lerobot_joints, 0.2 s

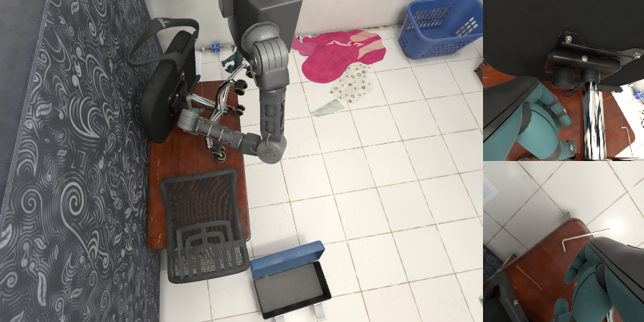R joints -13 53 -92 107 -58 -61 -59, 80 -212 517, 94 10 -32, -33 8 -94, 14, tips 17 26 106, 17 66 108, 6 43 74, -11 40 66. L joints 2 41 -35 115 64 -73 33, 288 93 667, -69 -38 -62, -73 42 55, 22, tips 15 -29 124, 21 -66 126, 4 -66 125, -12 -66 122. Torso joints 243. Base. Camera 322 795 1839, -12 -32 -94, -95 32 1
{"right_j1.pos": -12.6, "right_j2.pos": 53.2, "right_j3.pos": -91.9, "right_j4.pos": 107.1, "right_j5.pos": -57.7, "right_j6.pos": -61.3, "right_j7.pos": -58.6, "right_grip.pos": 15, "right_thumb_x.pos": 16.6, "right_thumb_y.pos": 25.6, "right_thumb_z.pos": 106.4, "right_index_x.pos": 17.4, "right_index_y.pos": 66.2, "right_index_z.pos": 107.7, "right_middle_x.pos": 6.2, "right_middle_y.pos": 43.4, "right_middle_z.pos": 74.4, "right_ring_x.pos": -10.5, "right_ring_y.pos": 40.3, "right_ring_z.pos": 65.6, "left_j1.pos": 2.2, "left_j2.pos": 40.9, "left_j3.pos": -35.4, "left_j4.pos": 115.0, "left_j5.pos": 64.1, "left_j6.pos": -73.3, "left_j7.pos": 32.8, "left_grip.pos": 23, "left_thumb_x.pos": 15.2, "left_thumb_y.pos": -28.5, "left_thumb_z.pos": 124.3, "left_index_x.pos": 21.0, "left_index_y.pos": -65.6, "left_index_z.pos": 125.7, "left_middle_x.pos": 4.1, "left_middle_y.pos": -66.0, "left_middle_z.pos": 125.2, "left_ring_x.pos": -12.4, "left_ring_y.pos": -66.2, "left_ring_z.pos": 121.7, "t1.pos": 243.2, "forward.pos": 0.0, "left.pos": 0.0, "turn_left.pos": 0.0}

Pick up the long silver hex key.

{"right_j1.pos": -12.2, "right_j2.pos": 51.7, "right_j3.pos": -94.4, "right_j4.pos": 100.8, "right_j5.pos": -59.2, "right_j6.pos": -57.0, "right_j7.pos": -63.0, "right_grip.pos": 11, "right_thumb_x.pos": 17.6, "right_thumb_y.pos": 29.6, "right_thumb_z.pos": 106.4, "right_index_x.pos": 17.4, "right_index_y.pos": 64.2, "right_index_z.pos": 107.7, "right_middle_x.pos": 6.2, "right_middle_y.pos": 43.5, "right_middle_z.pos": 72.8, "right_ring_x.pos": -9.5, "right_ring_y.pos": 40.3, "right_ring_z.pos": 65.7, "left_j1.pos": 2.2, "left_j2.pos": 40.9, "left_j3.pos": -35.4, "left_j4.pos": 115.0, "left_j5.pos": 64.1, "left_j6.pos": -73.3, "left_j7.pos": 32.8, "left_grip.pos": 23, "left_thumb_x.pos": 15.2, "left_thumb_y.pos": -28.2, "left_thumb_z.pos": 124.4, "left_index_x.pos": 20.9, "left_index_y.pos": -65.6, "left_index_z.pos": 125.8, "left_middle_x.pos": 4.1, "left_middle_y.pos": -65.7, "left_middle_z.pos": 124.4, "left_ring_x.pos": -12.5, "left_ring_y.pos": -65.6, "left_ring_z.pos": 121.7, "t1.pos": 243.1, "forward.pos": 0.0, "left.pos": -0.1, "turn_left.pos": 0.0}
